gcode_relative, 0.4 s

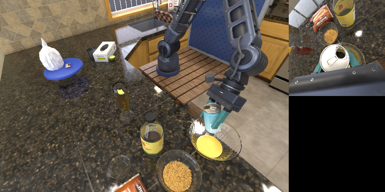R 492 548 1107, 58 5 -82, -28 -92 -26, 54. Camera 826 694 1543, -35 -63 -70, -83 55 -8

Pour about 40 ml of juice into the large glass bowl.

G91 G1 X36.2 Y-88.5 Z-14.5 A-9.8 B-2.0 C2.5 S43.7
